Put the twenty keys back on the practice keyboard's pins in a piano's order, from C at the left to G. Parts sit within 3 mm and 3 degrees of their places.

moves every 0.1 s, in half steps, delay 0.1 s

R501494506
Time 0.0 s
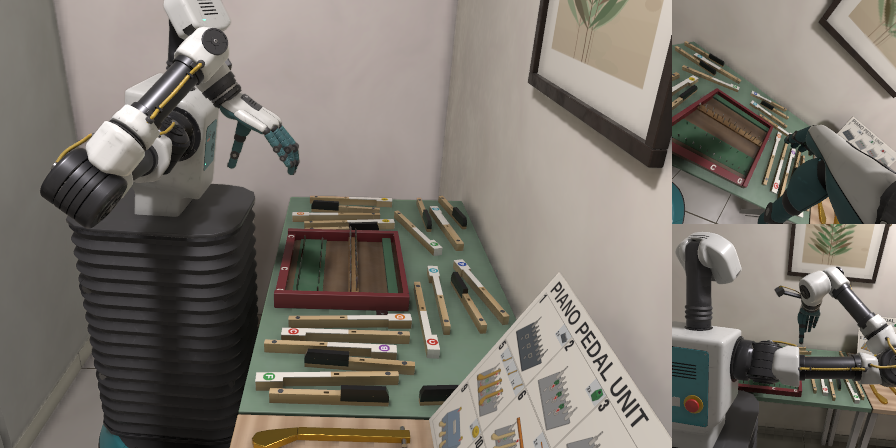C524 R462584516500600500600500491096t515488623i521606624m504606625r487607622l472604602e400575462

R501490506e502498500
R500478506e492482500
R498462507500500498500e476454504
R498446507e449418511
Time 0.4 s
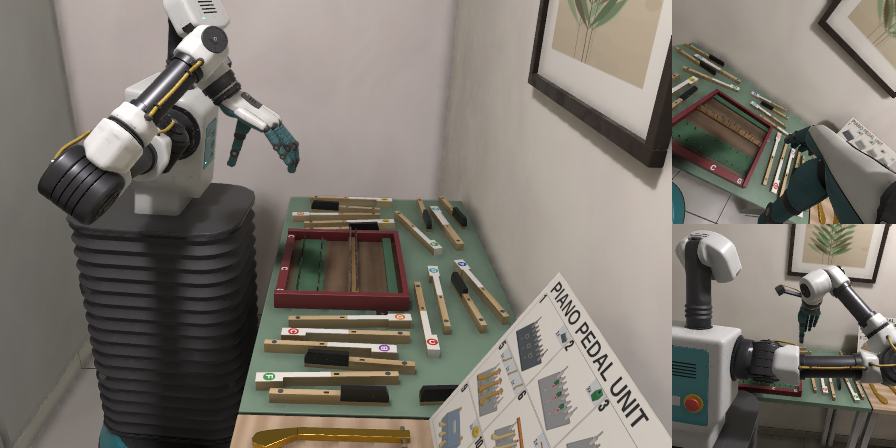C524 R462582516500600500600500491096t515488623i521606624m504606625r487607622l472604602e400574462

R498436509e427388520
R500440508e445400518
R502446508e473428509
R505452505e492448500
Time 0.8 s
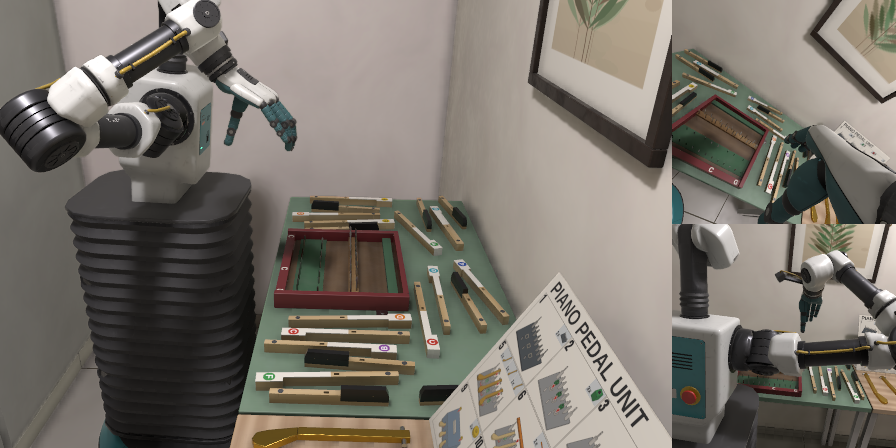C524 R461571517501600500600499491096t515488623i521606624m504606625r487607622l472604602e387554466

R505454503e496454499
R503456505e496452499
R503452505e490444502
R503452505e490444502
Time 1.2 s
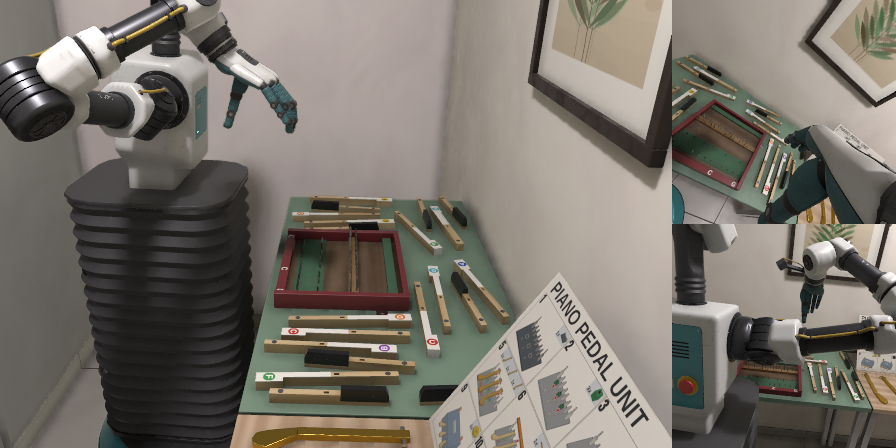C524 R462563516501600500600499491096t515488623i521606624m504606625r487607622l472604602e384543467

R503454505e496452501
R503456505e498456499
R505456505e498454499
R505460505e503462495
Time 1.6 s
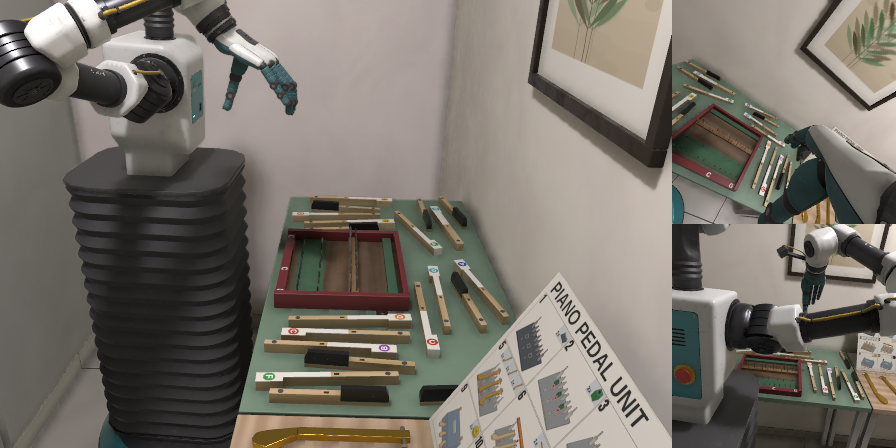C524 R462555517501600500600499491096t515488623i521606624m504606625r487607622l472604602e381530469

R503472505500500502500e516482488
R503486505
hold
hold
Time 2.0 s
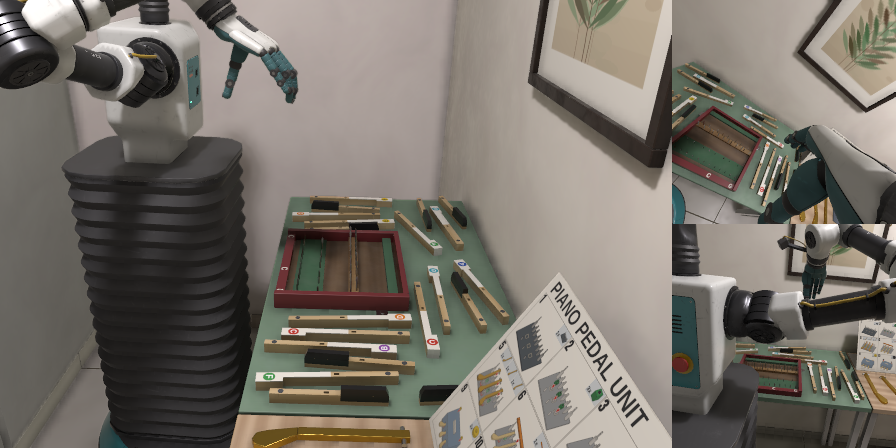C524 R462551517500600501600500491096t515488623i521606624m504606625r487607622l472604602e381524468

hold
hold
hold
hold
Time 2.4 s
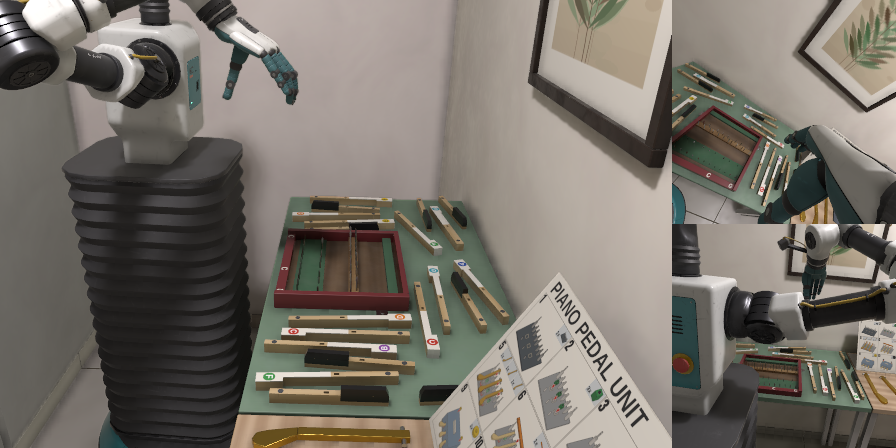C524 R462551517500600501600500491096t515488623i521606624m504606625r487607622l472604602e381524468

Ri501500500r500489501l500498501
Ri502500500m501500500r500458494l502476507
Ri502500500m502500500r502437467l506446496
Rm502500500r503450448l507440468
Rl505462455
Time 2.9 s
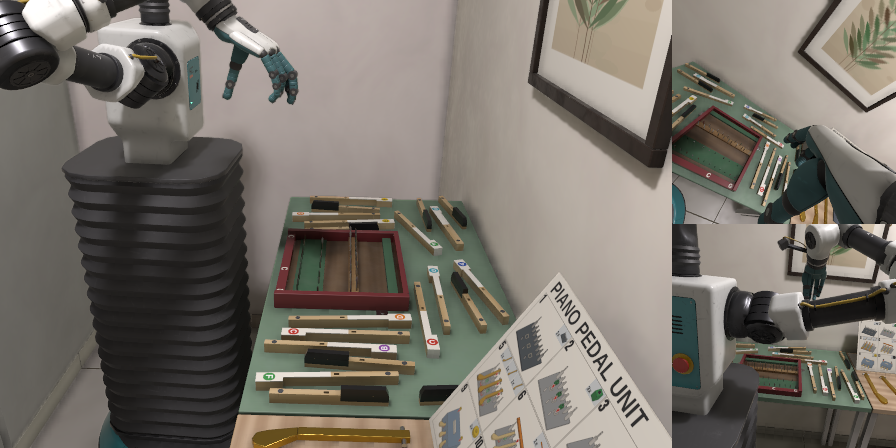C524 R462551517500600501600500491096t515488623i523605624m505606625r488561613l474576609e381524468

Rl501489465
Rl500500486
Rr500501495l500501494
hold
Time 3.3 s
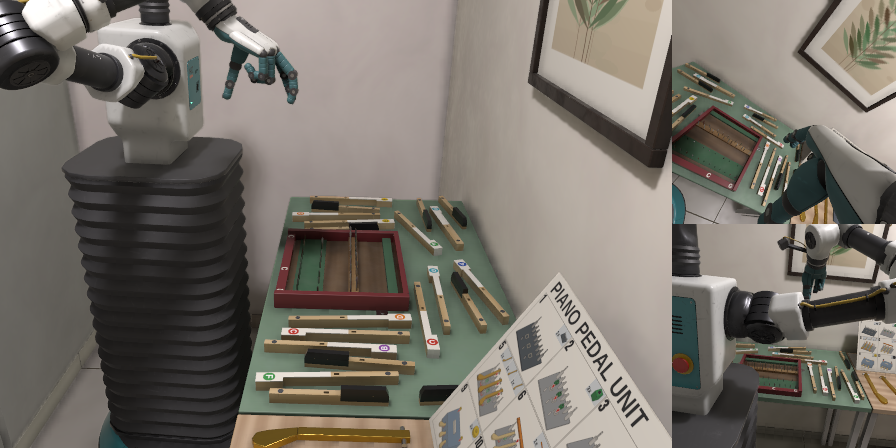C524 R462551517500600501600500491096t515488623i523606624m506606625r490539571l478538563e381524468

R506496507502502500500
R508498508504502499500
R513498511510504500500
R518500514514506499500
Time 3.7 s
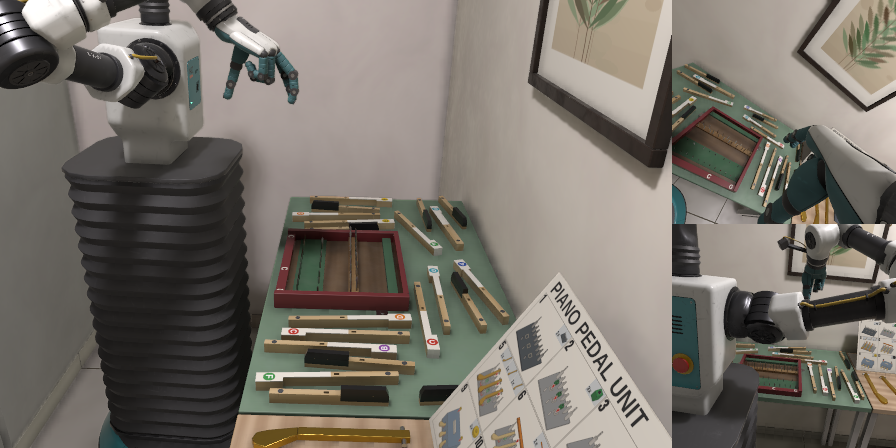C524 R463551517500600502600500490096t515488623i523606624m506606625r490540566l479539560e381524468

R523500519518508500500
R526500522522512499500
R529500524527514500500
R533502525532516498500
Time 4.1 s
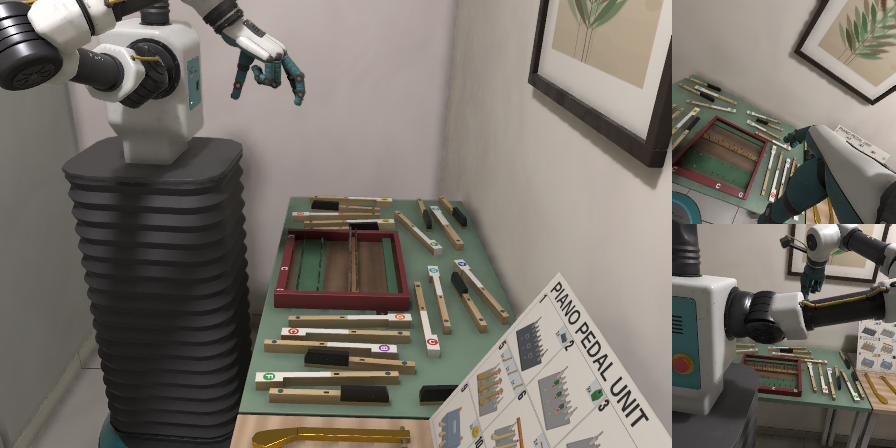C524 R466552520501599513599501485096t515488623i523606624m506606625r490540566l479539560e383524468

R537504526537518499500
R540504529541520500500
R543504531544522501500
R545502530548524502500
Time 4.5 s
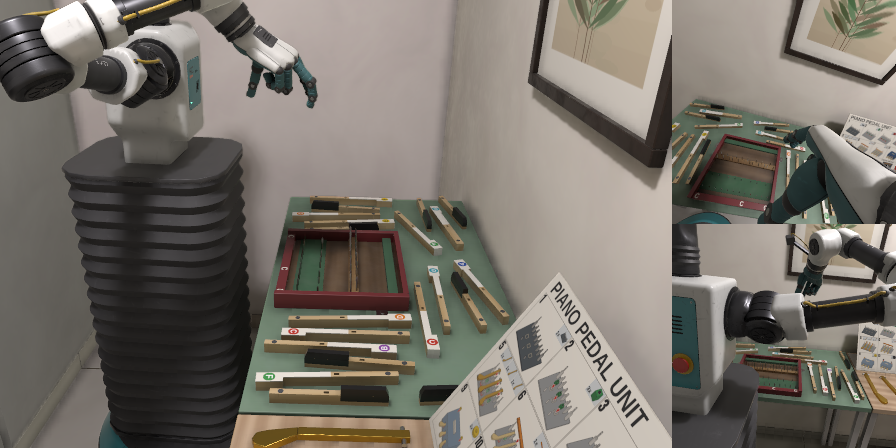C524 R472553525504593536597505474096t515488623i523606624m506606625r490540566l479539560e388528466

R549502529552528503500
R552504526555530507500
R555506523560534510500
R556506519563536511500
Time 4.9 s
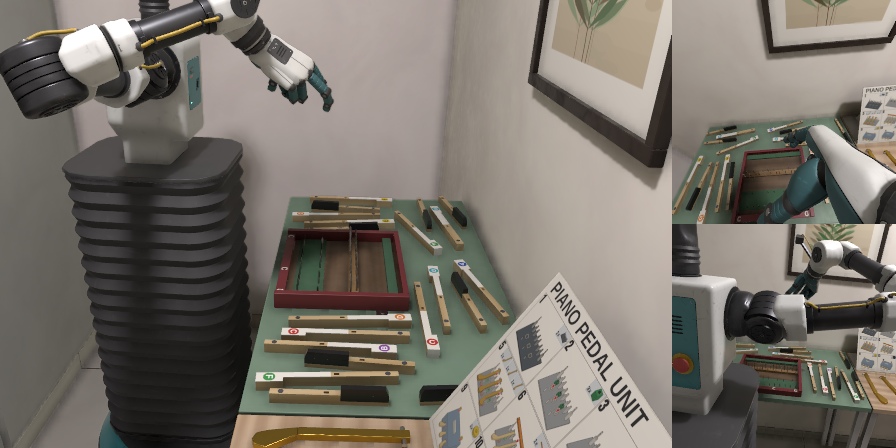C524 R481553531511576564590519462096t515488623i523606624m506606625r490540566l479539560e393535464

R558506516567538514500
R560510510570540517500
R562514501573542521500
R563518495576544522500
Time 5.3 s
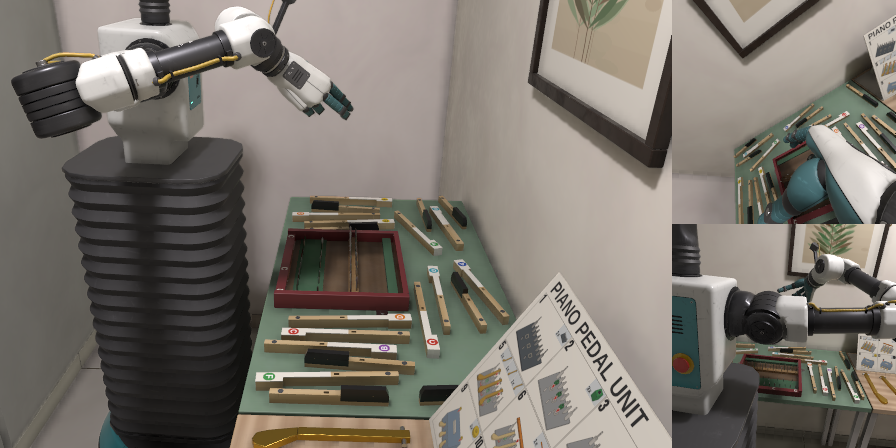C524 R492554534524544586577546455096t515488623i523606624m506606625r490540566l479539560e397542463

R562524484578546524500
R560532477581548527500
R558542467583550529500
R553550458584552532500
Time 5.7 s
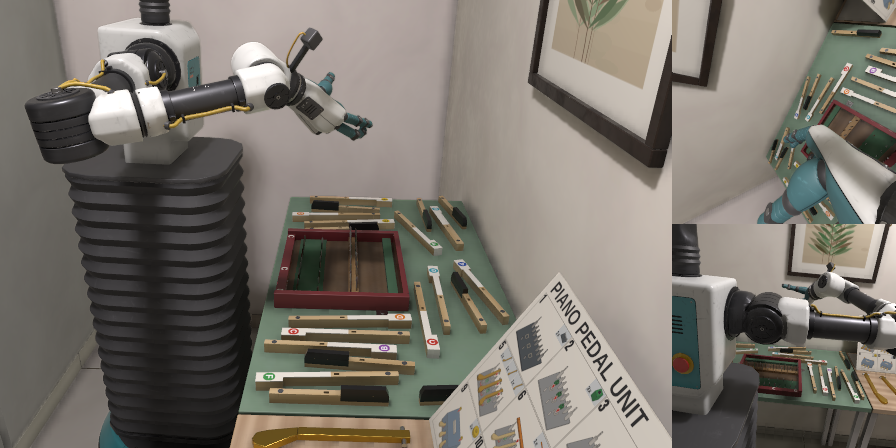C524 R504558530547503588555577468096t515488623i523606624m506606625r490540566l479539560e399553462

R547560449584552532500
R541570442586554532500
R532580436588554531500
R523588428590556531500
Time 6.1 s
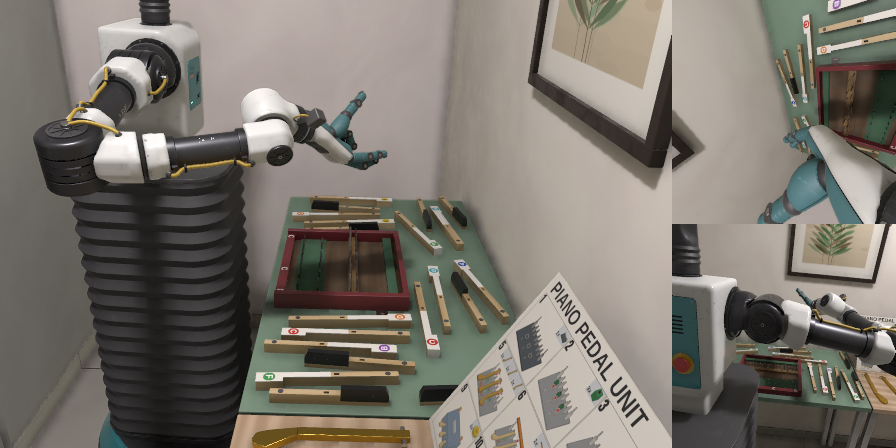C524 R515568519576473559531595503096t515488623i523606624m506606625r490540566l479539560e398565464

R514594422590556531500
R504596419594560528500
R494592417598562521500
R486582413598564515500
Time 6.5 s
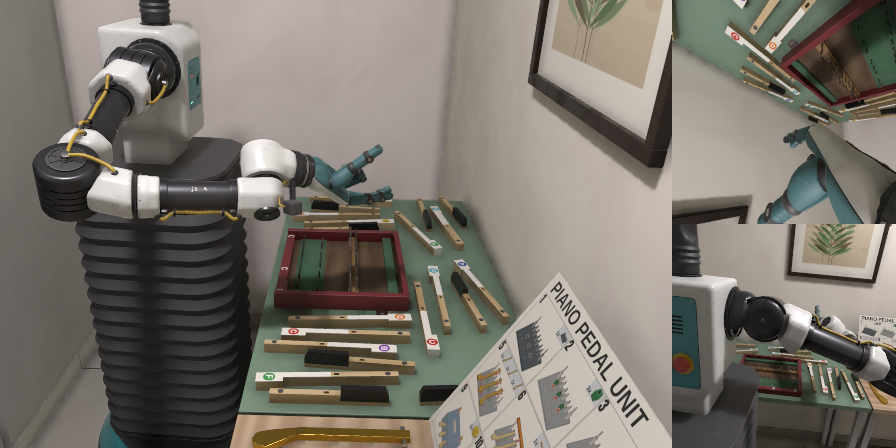C524 R518584504594468514523587545096t515488623i523606624m506606625r490540566l479539560e392576467

R482570403603566507500
R480554396609570499500e472542521
R481534389611574489500e479538522
R482510389606576480500e490528519
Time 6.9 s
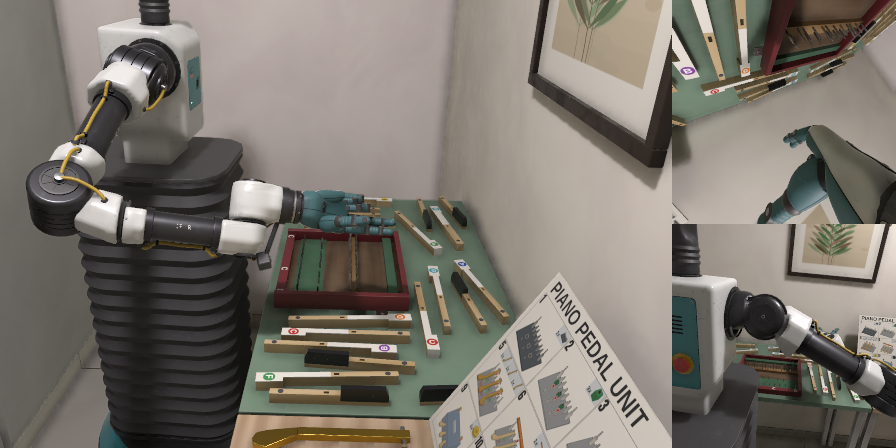C524 R515602481586491451549538578096t515488623i523606624m506606625r490540566l479539560e386584471

R483498393601574475500
R485492401595570474500
R486490413584564475500
R483492426577560477500
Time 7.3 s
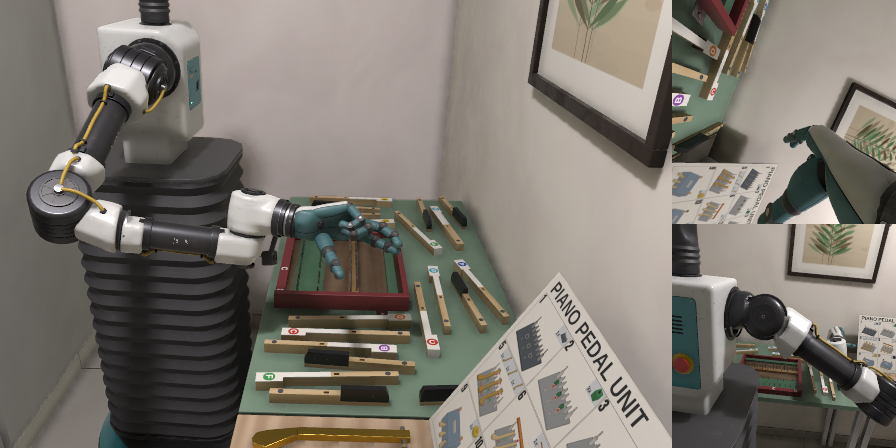C524 R510605458555527421583481552096t515488623i523606624m506606625r490540566l479539560e385589474

R483500438571556478500
R482506451565552482500
R480512462562548484500
R479516472559546487500
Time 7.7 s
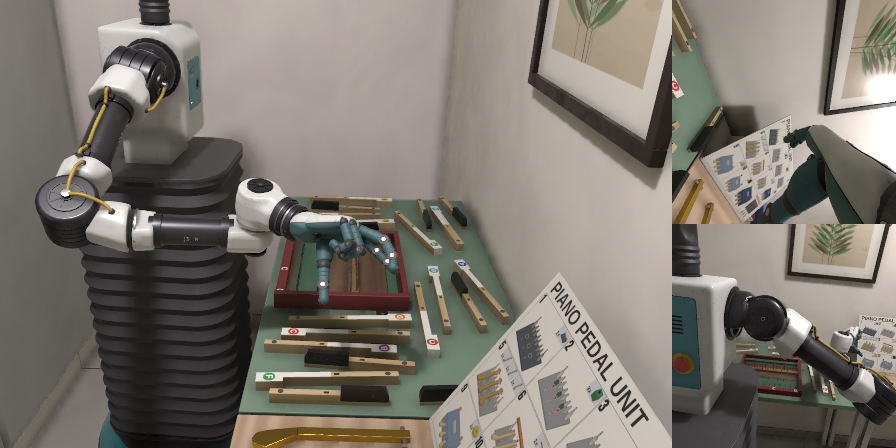C524 R505608445532560427589455501096t515488623i523606624m506606625r490540566l479539560e388591475

R479520483557542490500
R482524492552540493500
R482524500549536498500
R481526507545534499500
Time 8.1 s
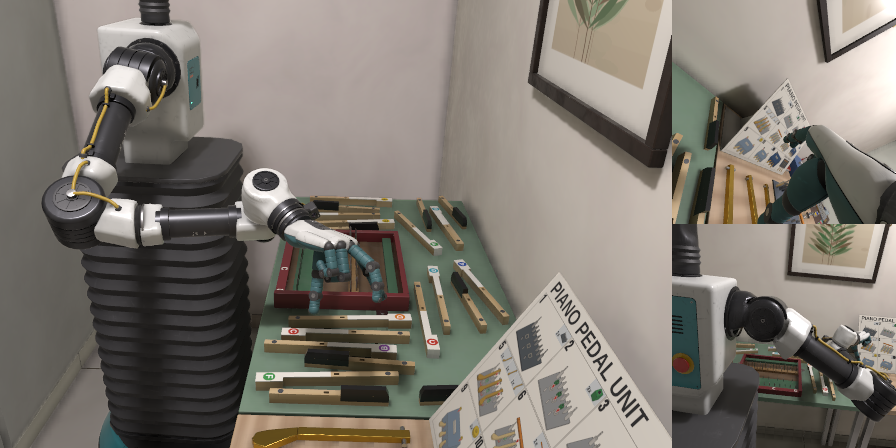C524 R500613441518583447580456459096t515488623i523606624m506606625r490540566l479539560e391591475

R482524511541530500500
R481524515538528503500
R484520518536524503500
R484516520532522504500
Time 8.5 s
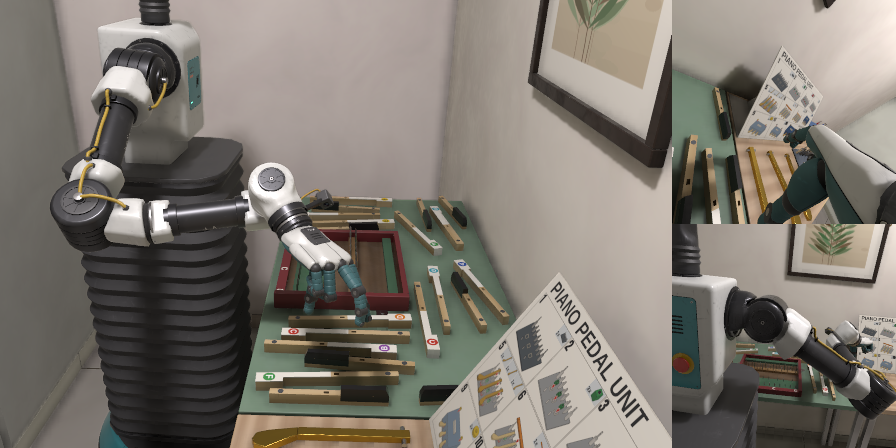C524 R497620444510595470569472433096t515488623i523606624m506606625r490540566l479539560e394593475

R488514519528518503500
R488512519522516505500
R490508519517512504500
R492506516516510504500
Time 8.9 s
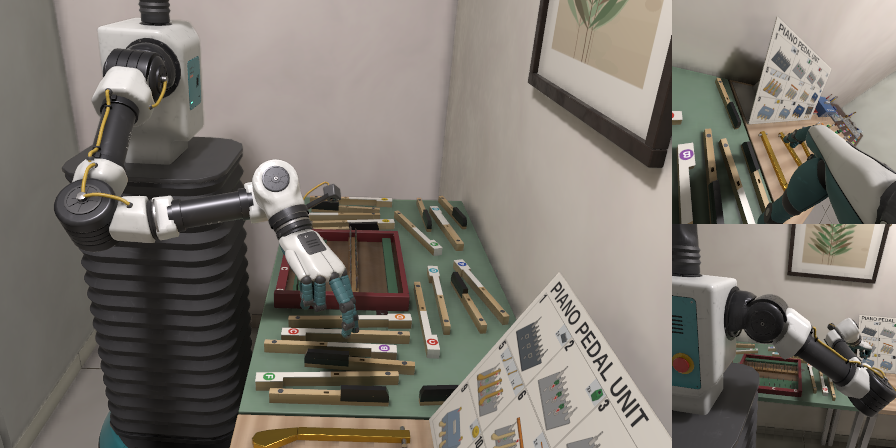C524 R494624448504599488560488421096t515488623i523606624m506606625r490540566l479539560e396593475

R493504514513508503500
R494502510509506504500
R498500507504504501500
R499498504502502501500
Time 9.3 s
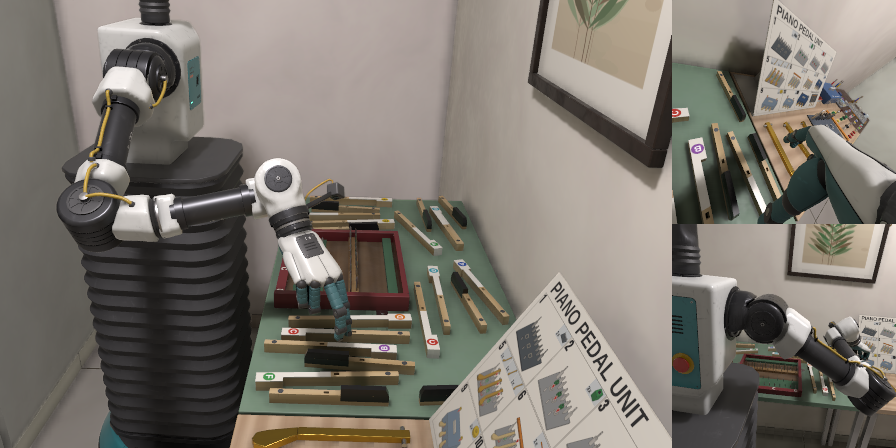C524 R492625451502600497555497417096t515488623i523606624m506606625r490540566l479539560e397592475

hold
hold
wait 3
R501494504
hold
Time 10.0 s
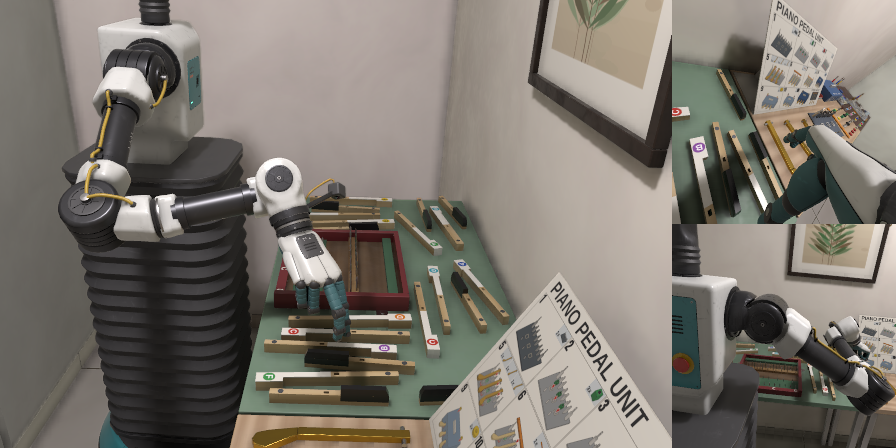C524 R492625451501600498554498416096t515488623i523606624m506606625r490540566l479539560e398593475

R501494504
hold
hold
Rt500509501i500487501m500491500
R500496500500502500500t500512501i500485501m500488500
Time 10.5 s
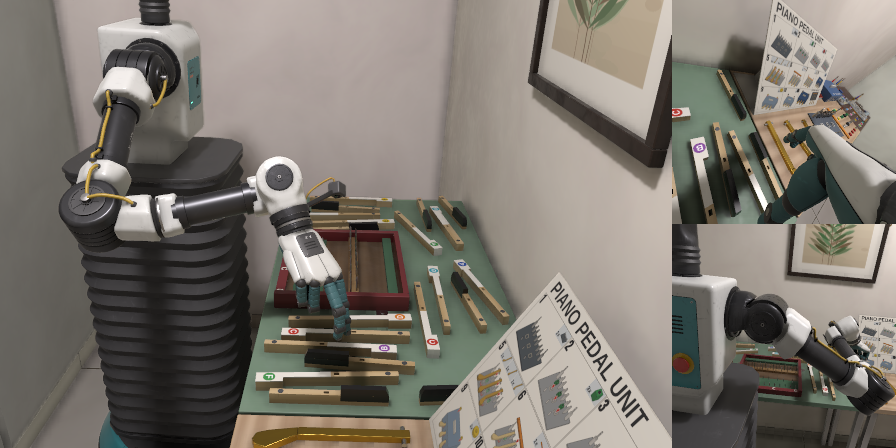C524 R492625451501600498554498416096t515488623i523605624m506606625r490540566l479539560e398593475

R498496499500506500500t500514501i501487500m500488500
R495498495500512498500t500512500i501489500m500488500
R494498493498516500500t500512500i500488500m500488500
R494498491498518500500t500512500i500488500m500488500
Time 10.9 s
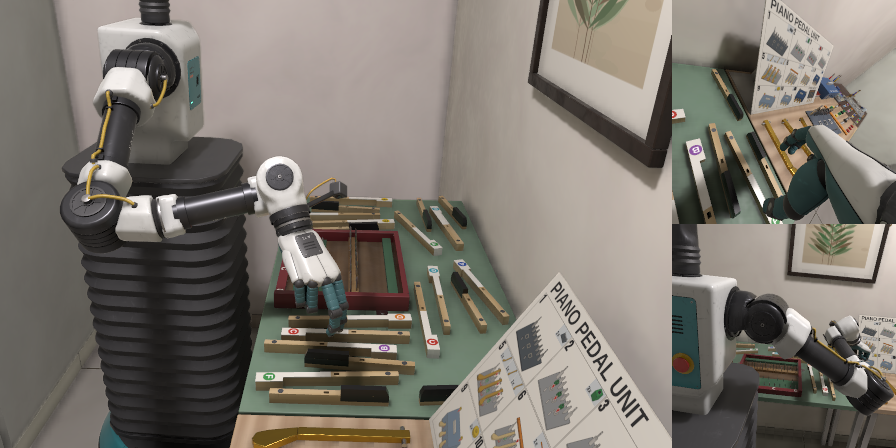C524 R492625450502600498550498413067t515505624i524586625m506589625r490540566l479539560e398593475

R494496491500518500500t500512500i500488500m500488500
R493496489500520500500t500510500i500488500m500488500
R493496487498520500500t500509500i500489500m500488500
R493498487498520500500t500509500i500494500m500489500
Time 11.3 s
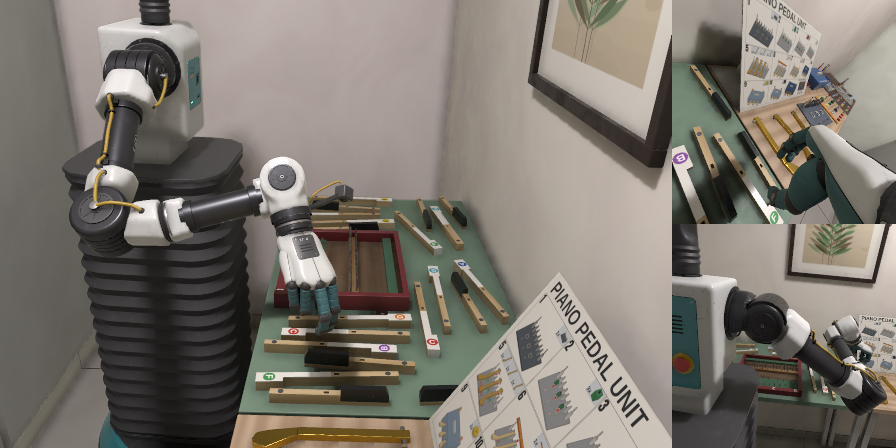C524 R490625448501600498538498408038t515519624i524570626m506574625r490540566l479539560e401597478

R493498487498518500500t500508500i500497500m500495500
R493496489500520498500t500504500m500497500
R491496490500520498500t500501500i500498500
R491496490498520500500t500505499i499496499m500496499r500500498l500501499
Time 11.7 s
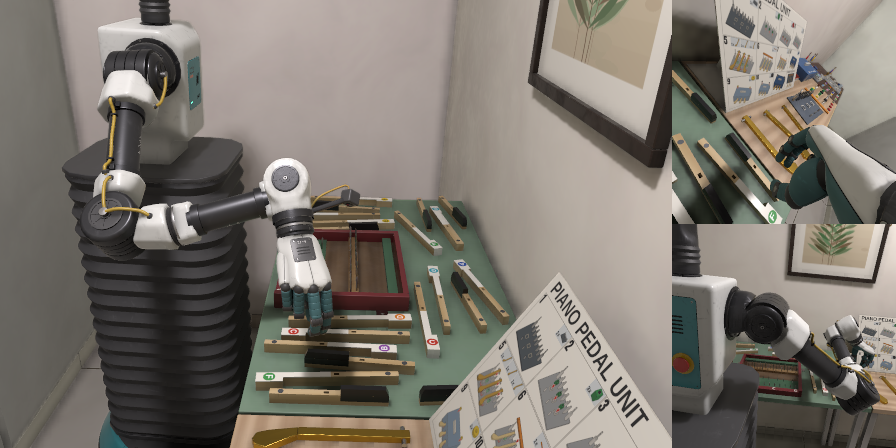C524 R489625445501600497526497404024t515527625i524565626m506566626r490540566l479539560e404600480

R493498489498518500500t500502500i500500499m500499500r500500499l500501500
R493500489500518500500t500501500i500501500r500500501
R493512487500520500500r500500501
R493530487498520500500
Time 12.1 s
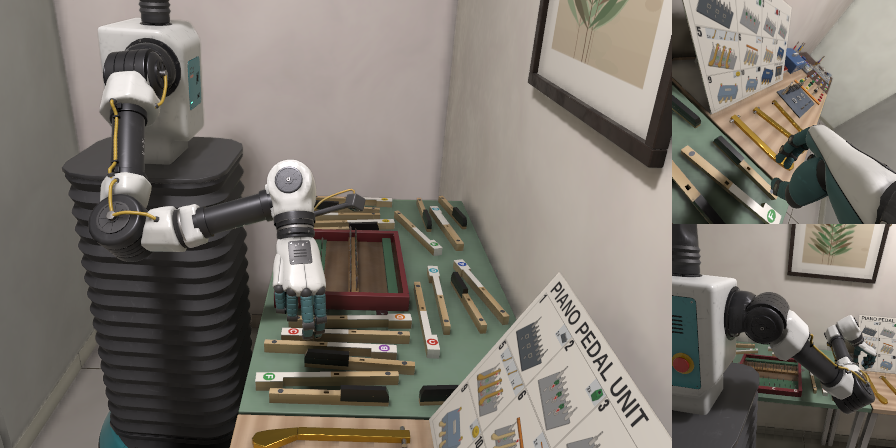C524 R487625443501600497514497401020t515529624i524564625m506564625r490540566l478539560e406602482

R494554491498520500500
R494568491498518500500
R494574493500514500500
R494572493500510500500
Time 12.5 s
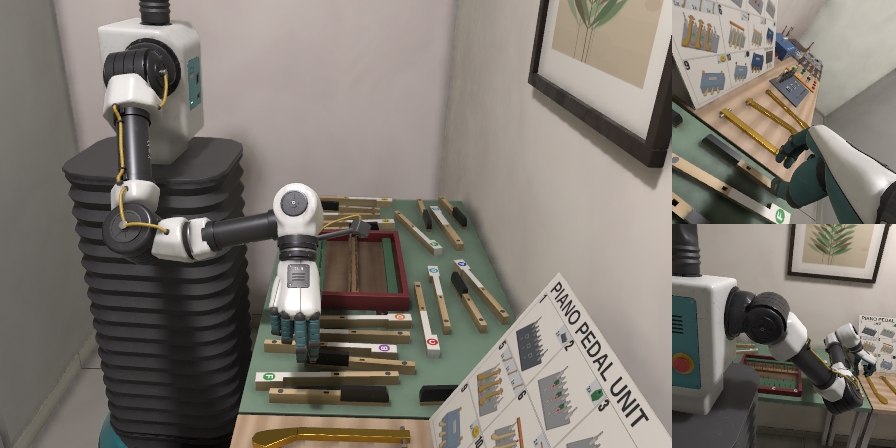C524 R486636440500600496501496400021t515529624i524565625m506565625r490540566l478540560e409607488

R495554497500506500500
R498534500
R499512502498502499500
hold
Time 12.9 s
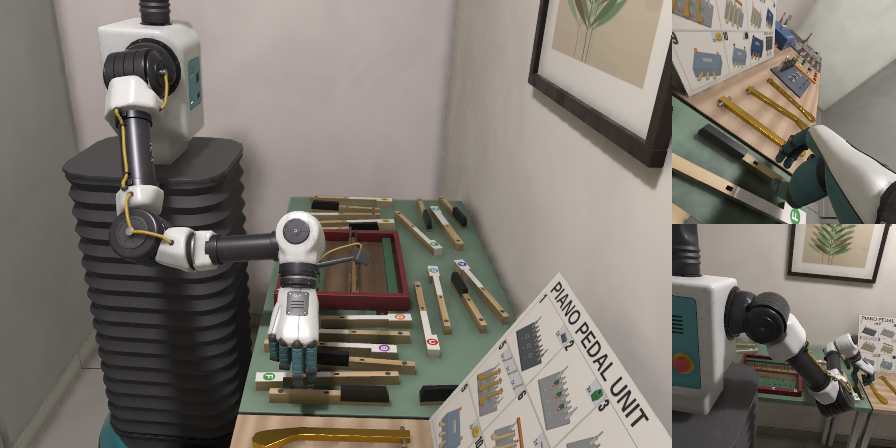C524 R486646439500600497497497400021t515529624i524565625m506565625r490540566l478540560e410611492

hold
hold
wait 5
R500504498
R499514496500500502500
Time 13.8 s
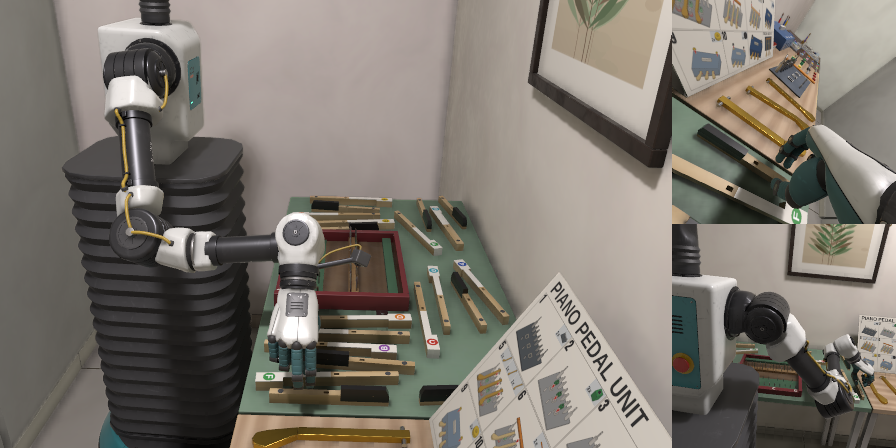C524 R486647439500600496497496400021t515529624i524565625m506565625r490540566l478540560e410612493

R499526496
R500530498
R498530500
R499524502500498500500
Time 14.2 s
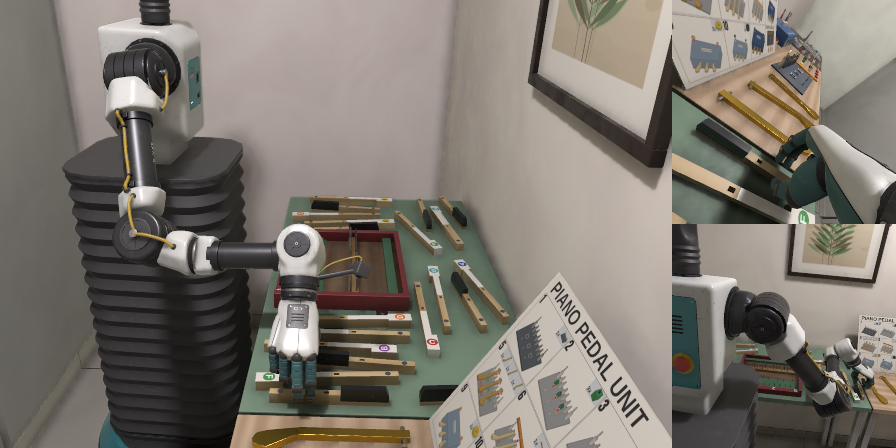C524 R486652438499600496497496400021t515529624i524565625m506565625r490540566l478540560e411613494

R499514502
R499506502
hold
hold
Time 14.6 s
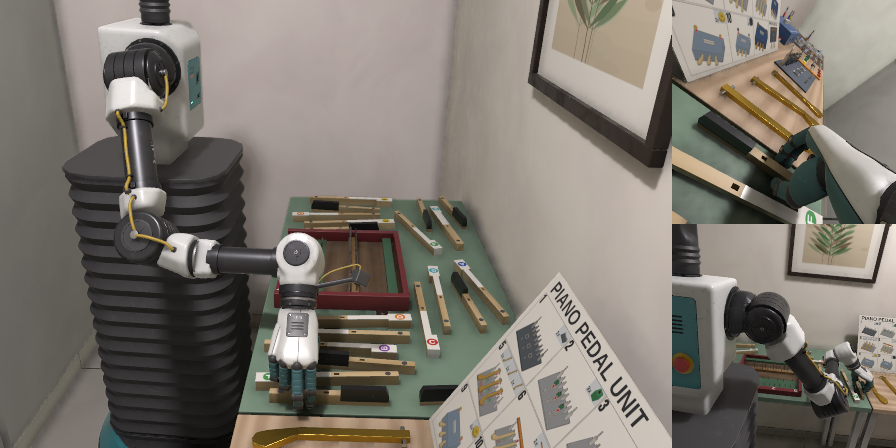C524 R486655438499600496498496400021t515529624i524565625m506565625r490540566l478540560e411614495

R500496502t500505500i500495500m500495500
hold
Rt500505500i500495500m500494500
Rt500505500i500495500m500494500
Ri500495500m500494500
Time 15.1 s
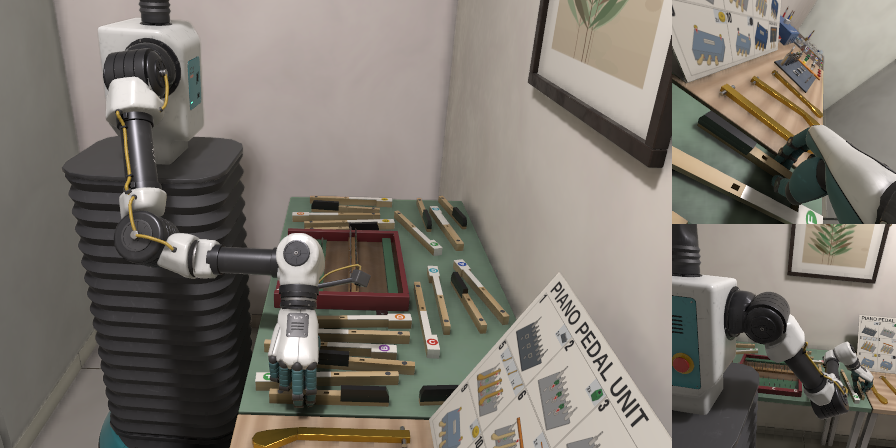C524 R486655438499600496498496400012t515533624i524560625m506560626r490540566l478540560e411614496

Rt500501500i500498500m500498500
Rt501507498i499498499m500497498r500500499l501500499
Rt501513496i499496498m500495497r500500497l501500497
Rt501517494i499494497m500493496
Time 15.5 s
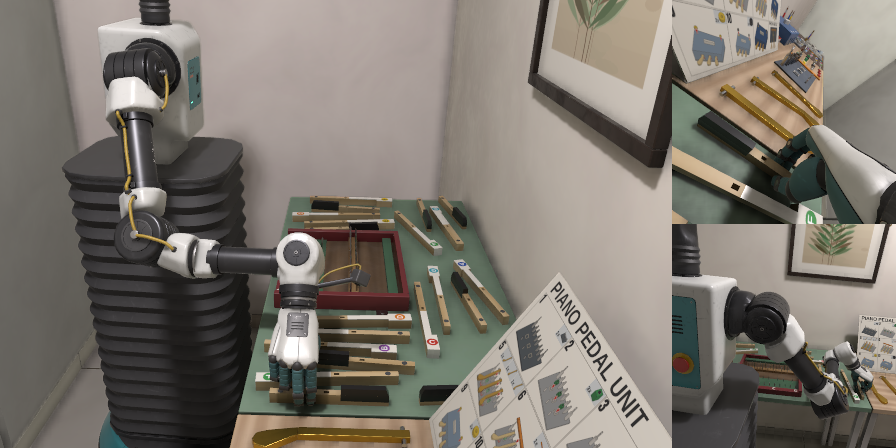C524 R486655438499600496498496400009t515533625i524558626m506557626r490540566l479540560e411614495

R499488502r500500497l501500497
R499476502i499492498m499492497r500500497l500500498
R499452502m499491496r500500497l500500498
R500434500r500500497l500500498
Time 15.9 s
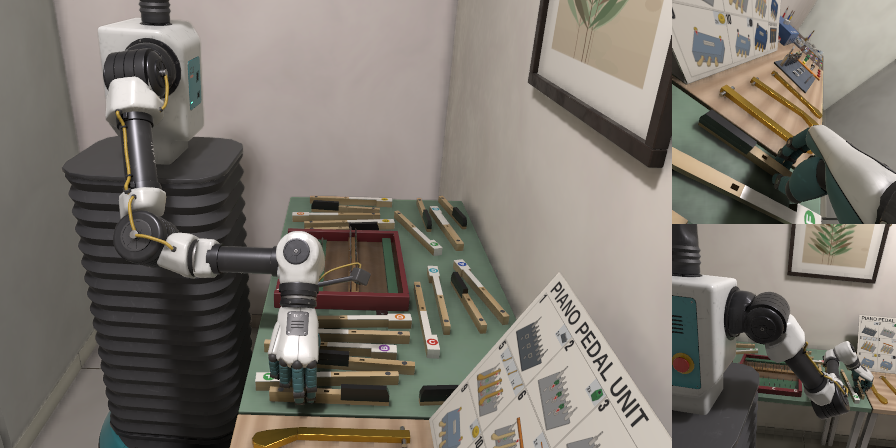C524 R486654438499600496498496400007t515535624i524558625m507558626r490540562l479540556e411613495

R500414500
R500408502r500501497l500501498
R499420502
R499442502
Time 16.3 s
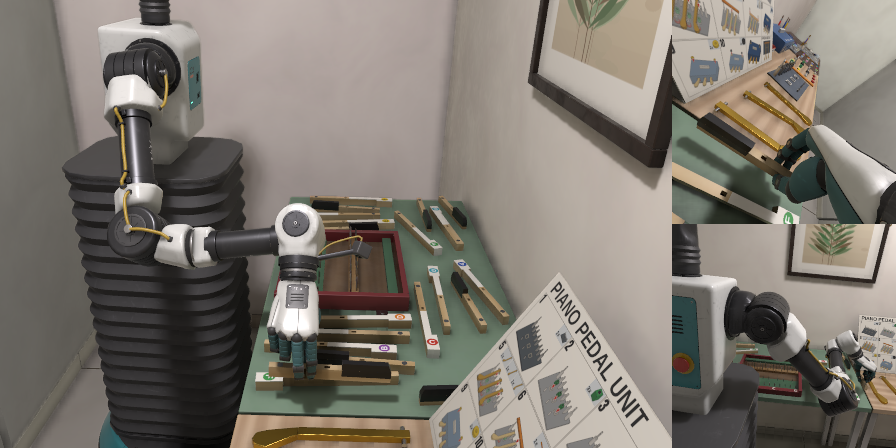C524 R486640438499600496498496400007t515535624i524557626m507557626r491540559l479540554e410609489

R499468502m499492496r499501498l500501498
hold
hold
Rr500502499
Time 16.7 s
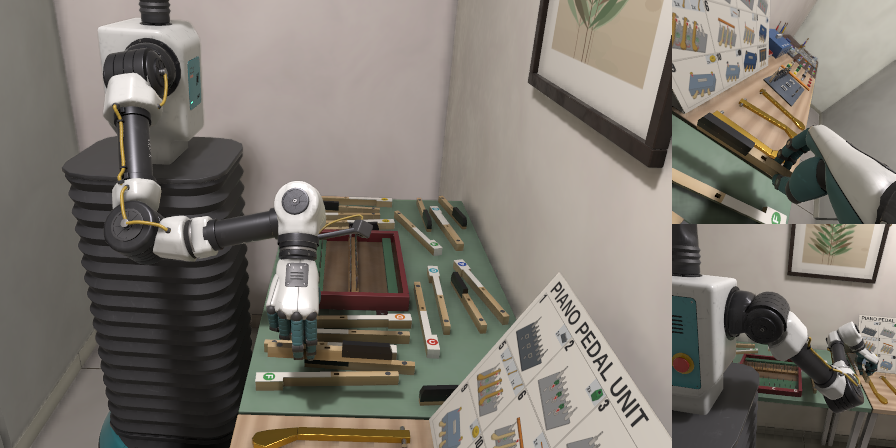C524 R486633438499600496498496400007t515535624i524557626m506557626r490541556l478541551e411606487

hold
B499502501
B497510506
B494520512
B490531519
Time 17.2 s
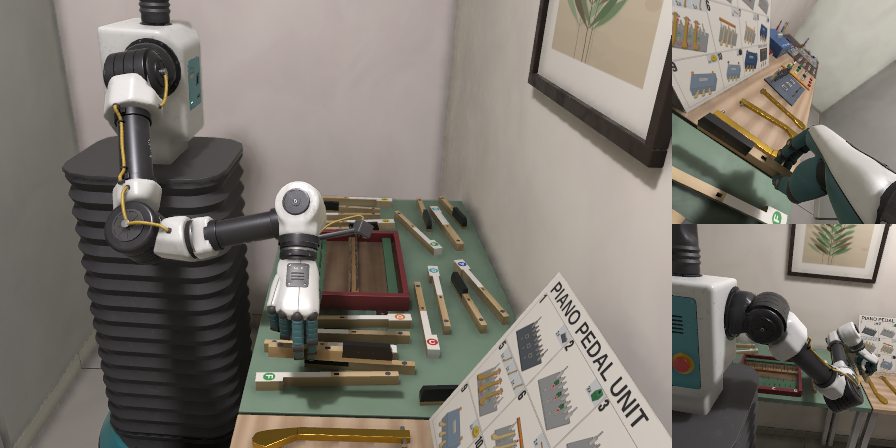C524 R486633439499600497498497400007t515535624i524557626m506557626r490543556l478542551e411606488

B487540524
B484549530
B483555533
R498496500 B481559536
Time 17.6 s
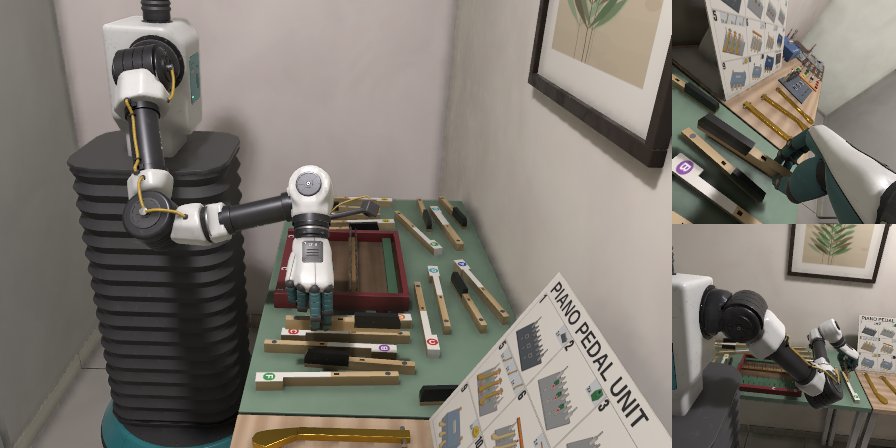C524 R492633462499600496505496400007t515535624i524557626m506557626r490543556l478542551e414606505

B481560536
B480560536
B481556534
B483551531
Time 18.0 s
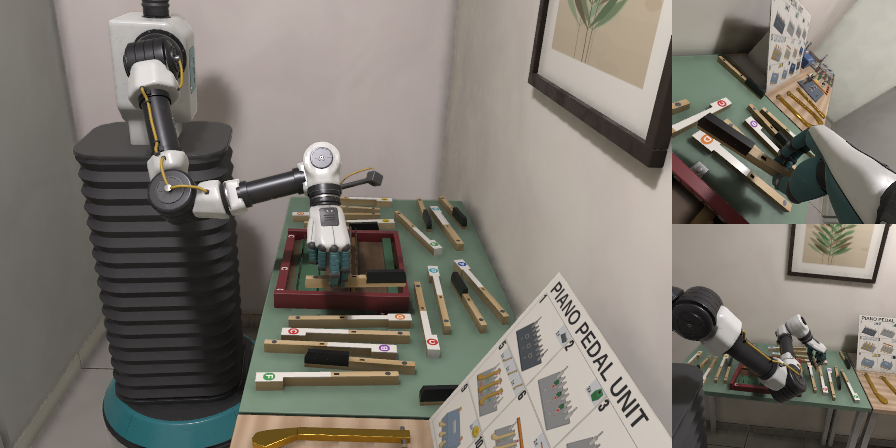C524 R499633497500600496515496401007t515535624i524557626m506557626r490543556l478542551e417606532

B486544527
B489536522
B492526516
B495516510
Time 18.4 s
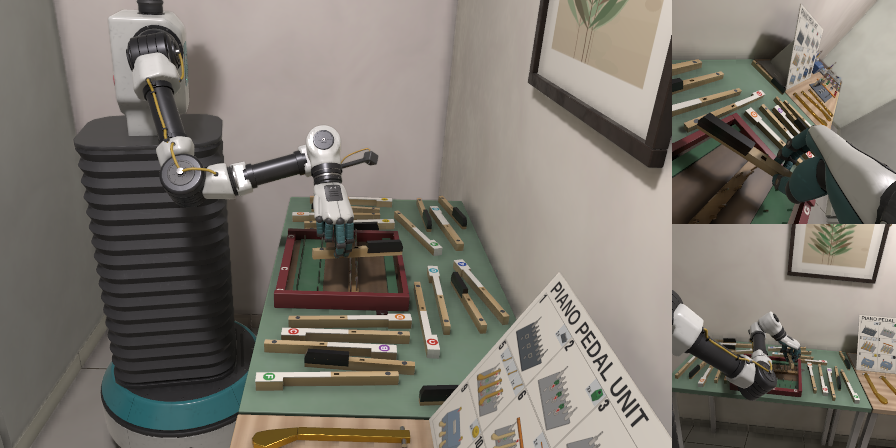C524 R501632525500600496523496403007t515535624i524557626m506557626r490543556l478542551e416606552

Rt502515495i498492497m500493497
hold
hold
hold
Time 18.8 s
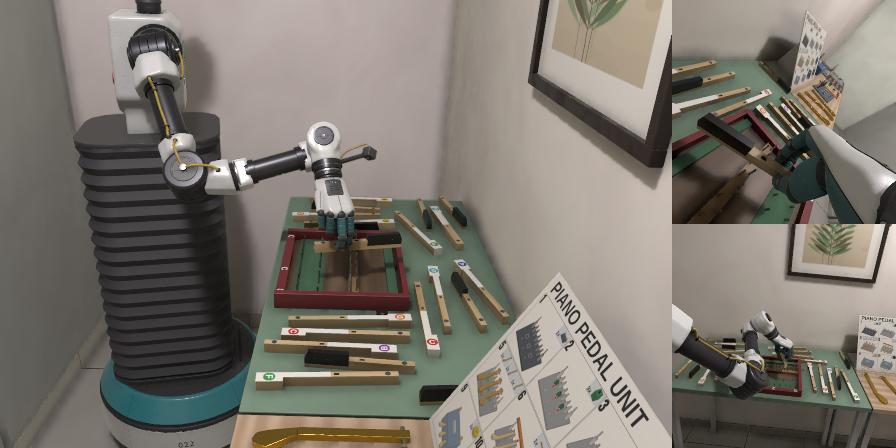C524 R501633530500600496524496403007t515535624i524557626m507557626r490543556l478542551e416606557

hold
hold
hold
hold
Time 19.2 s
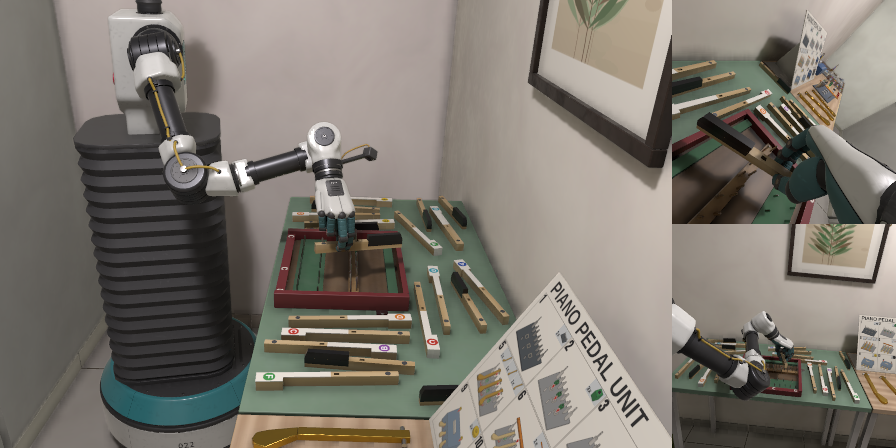C524 R502633530500600496524496403007t515535624i524557626m507557626r490543556l478542551e416606557

hold
hold
hold
R499496504500496500500
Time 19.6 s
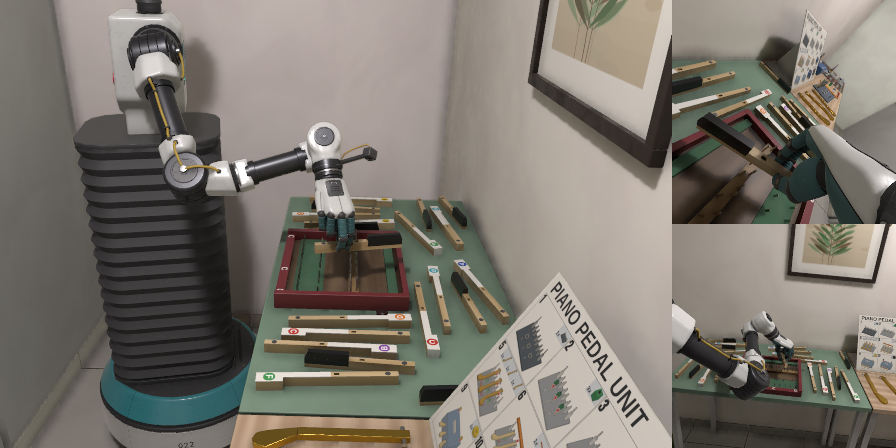C524 R502633530500600496524496403007t515535624i524557626m507557626r490543556l478542551e416606557

R500496508500488500500
R504496517500472500500
R509496529500454500500
R514496538500436500500
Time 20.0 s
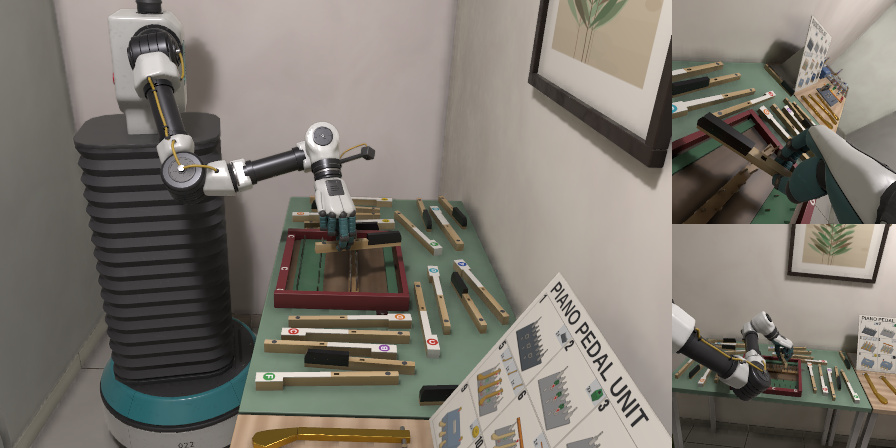C524 R502633531500600496532496405007t515535624i524557626m507557626r490543556l478542551e415605556

R516496546500424498500
R516496548500418498500
R517496551500414500500
R518496549500414500500
